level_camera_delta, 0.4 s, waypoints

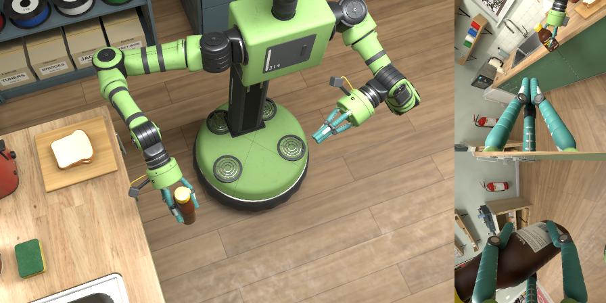R -93 1207 365, 40 60 -69, -70 69 20, 64. L 251 1042 510, -78 26 -57, -50 29 82, 2. Camera 1327, 2 91 41, 100 -2 0

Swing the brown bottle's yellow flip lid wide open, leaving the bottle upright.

R649496523500479499495 L439545485491493484499
